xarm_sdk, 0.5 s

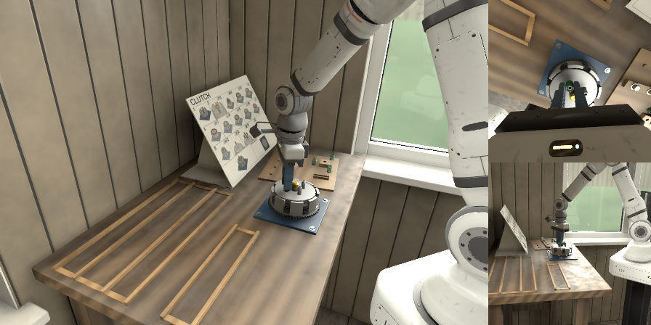R 179 -431 92, 0 -1 -100, -27 -96 1, 16. Base. Camera 540 220 507, -31 -84 -44, -94 34 1
arm.set_servo_cartesian([179.2, -431.5, 91.7, 179.6, 0.0, -15.4])
arm.set_gripper_position(123)
base.move(0.0, 0.0, 0.0)

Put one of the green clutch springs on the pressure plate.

arm.set_servo_cartesian([179.3, -431.8, 89.1, 179.6, 0.0, -15.4])
arm.set_gripper_position(239)
base.move(-0.1, 0.0, 0.0)
